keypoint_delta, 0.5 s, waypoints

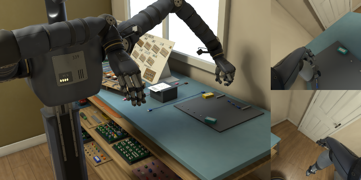R -31 376 843, 0 100 0, 53 0 -84, 96, tips 15 -12 123, 21 106 124, 4 106 125, -13 107 122, -28 104 102. L 408 592 1383, -1 100 0, -54 -1 84, 7, tips 17 -31 107, 18 -63 108, 6 -43 74, -10 -41 66, -21 -39 59. Base. Camera 1544, -2 40 92, 100 5 0

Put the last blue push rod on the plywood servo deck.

R500500500t500500500 L543541534495500484509500517t500499500i500500500m500500500r500500500l499500500 B500500500
